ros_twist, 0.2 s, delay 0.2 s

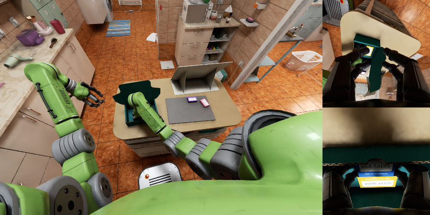R 505 27 882, 10 0 -99, 2 100 0, 82, tips 19 -49 147, 18 48 147, -18 48 147, -18 -49 147. L 561 246 1097, 10 -38 -92, 96 27 -1, 29, tips 19 23 146, 18 -23 147, -18 -23 146, -18 23 146. Base. Head -14 57. Camera 102 -16 1605, 53 -13 -84, -24 -97 0

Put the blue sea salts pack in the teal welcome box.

right_twist: {linear: {x: 0.000, y: 0.000, z: 0.000}, angular: {x: 0.00, y: 0.00, z: 0.00}}
right_gripper: {position: 0.089}
right_thumb: {thumb_x: 0.000, thumb_y: -0.016, thumb_z: 0.000}
right_index: {index_x: 0.000, index_y: 0.018, index_z: 0.000}
right_middle: {middle_x: 0.000, middle_y: 0.018, middle_z: 0.000}
right_ring: {ring_x: 0.000, ring_y: -0.016, ring_z: 0.000}
left_twist: {linear: {x: 0.000, y: 0.000, z: 0.000}, angular: {x: 0.00, y: 0.00, z: 0.00}}
left_gripper: {position: 0.030}
left_thumb: {thumb_x: 0.000, thumb_y: 0.000, thumb_z: 0.000}
left_index: {index_x: 0.000, index_y: 0.000, index_z: 0.000}
left_middle: {middle_x: 0.000, middle_y: 0.000, middle_z: 0.000}
left_ring: {ring_x: 0.000, ring_y: 0.000, ring_z: 0.000}
cmd_vel: {linear: {x: 0.000, y: 0.000}, angular: {z: 0.00}}
head: {pan: 0.00, tilt: 0.00}
